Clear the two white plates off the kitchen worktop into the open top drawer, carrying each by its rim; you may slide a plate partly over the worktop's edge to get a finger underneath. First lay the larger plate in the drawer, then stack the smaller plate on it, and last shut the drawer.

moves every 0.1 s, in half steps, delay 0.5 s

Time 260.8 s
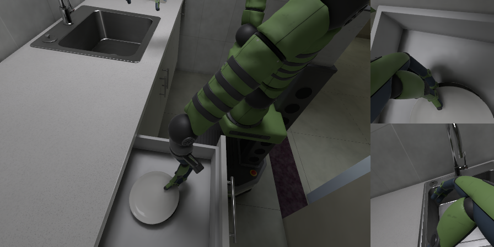C549 R464577475468563429408499540118t515472641i523610644m506610644e591517537 L503654313455581464436442449001t518467646i524452644m506451643e566522345

L524496518t500504500i499498499m500498499
L528498522t498511501i500491499m500492500
L528498522t498515501i500484499m500485500
L526496520t498516500i500480498m500482500
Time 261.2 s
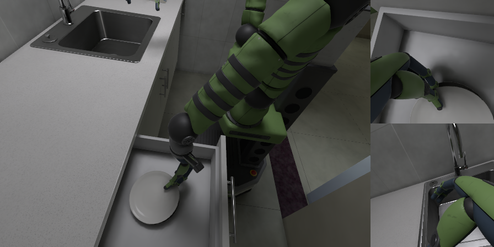C549 R464577475468563429408499540118t515472641i523610644m506610644e591517537 L503653313455582464436442449004t518468646i524449645m506449644e567522345

L524494518i499483498m500490500
L515494513t499504500i499495500
Lt499501500i499503501m500502500
Li500506501
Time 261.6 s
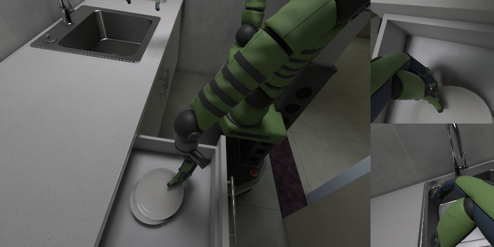C549 R464577475468563429408499540118t515472641i523610644m506610644e591517537 L507652316455582464436442449016t517474647i524443644m506443644e570521347

hold
hold
L495496494i500501500
L491492491
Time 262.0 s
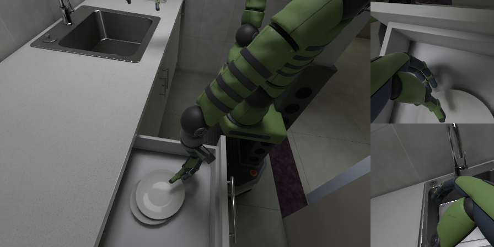C549 R464577475468563429408499540118t515472641i523610644m506610644e591517537 L510652319455582464436442449044t516487647i523426643m506430644e573519350

L485494487
L483500487
L483504485
L485504487
